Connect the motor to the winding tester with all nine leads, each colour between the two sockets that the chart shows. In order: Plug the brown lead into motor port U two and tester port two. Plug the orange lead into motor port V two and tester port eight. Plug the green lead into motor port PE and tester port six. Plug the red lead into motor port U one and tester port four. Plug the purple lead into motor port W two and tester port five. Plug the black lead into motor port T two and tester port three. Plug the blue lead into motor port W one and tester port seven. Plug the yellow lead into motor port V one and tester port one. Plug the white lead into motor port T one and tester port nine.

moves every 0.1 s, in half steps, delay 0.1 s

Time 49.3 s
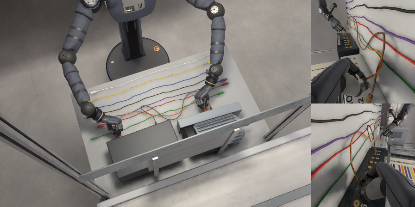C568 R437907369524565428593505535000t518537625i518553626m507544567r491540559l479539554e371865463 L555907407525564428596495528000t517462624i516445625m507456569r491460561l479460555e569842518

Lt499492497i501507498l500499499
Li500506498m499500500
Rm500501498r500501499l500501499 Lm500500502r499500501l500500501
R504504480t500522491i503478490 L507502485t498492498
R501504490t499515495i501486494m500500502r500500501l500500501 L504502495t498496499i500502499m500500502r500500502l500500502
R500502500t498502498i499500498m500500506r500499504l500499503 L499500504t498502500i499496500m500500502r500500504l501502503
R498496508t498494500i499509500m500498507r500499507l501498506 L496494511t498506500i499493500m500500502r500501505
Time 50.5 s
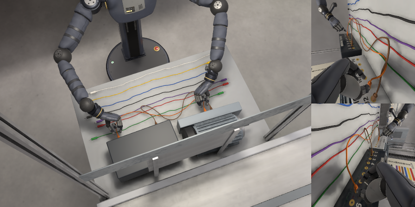C568 R436902373524564427594505535008t515530624i515563625m507543572r490540565l478539559e363862465 L554902411525564427595495529008t515469624i515437625m507456572r490460566l479461559e573836523

Lm500501501
Lm500501501
R499498502500502500500i500501500m500501501 L503498503500498500500
R490492505500512500500e481484507 L507490511498488499500
R482488505499522497500 L511486518497476501500
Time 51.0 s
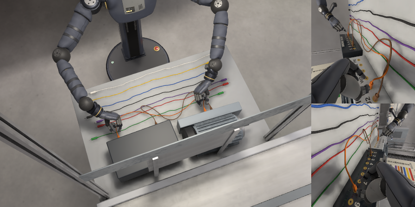C568 R435901373523564427594505534008t515530624i515563625m506543574r490540566l479539559e362862466 L554901412526564428595495530008t515469624i515437625m507457574r490460566l479461559e573834523

R477486505499530497500 L512486521497468501500
R480490504499534497500 L513488519497464501500
R480490502497536495500i500499500 L514490517497464501500
R481494500497536495500 L516494516497464501500
R481496500499536496500 L516496516496462501500e483466493
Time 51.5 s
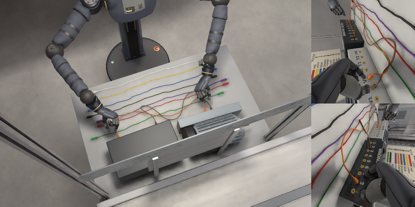C568 R429899374504563422600503508009t515530624i515564625m506544574r490540566l479539559e355855469 L558898417544563436584497555008t515469624i515437625m507457574r490460566l479461559e572823525

R480496498499536496500 L518496516496462501500e487478494
R480496496499536496500 L518498516497462501500e490488493
R479498493497538495500 L518500516497462501500e492494493
R479500493497538497500 L519500514496462501500e494502492
R479500493497538497500 L519500512496462501500e500512494
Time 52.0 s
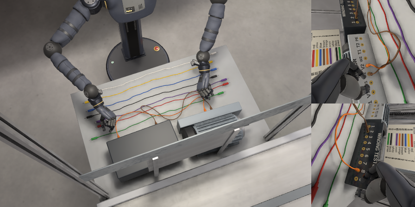C568 R423898374481562424597499475008t515530624i516563625m506544574r490540566l479539559e353856470 L563897422563562453560501580008t515469624i515437625m507457574r490460566l479461559e569818523

R480500491499536497500 L519502512497464501500e502518494
R480502491499536497500 L520504515497464501500e504522495
R480502491497538497500 L519502514496462501500e502526492
R480502491497538495500 L519502514496462501500e502530492
R480506491497536495500 L519504512497462501500e499532489
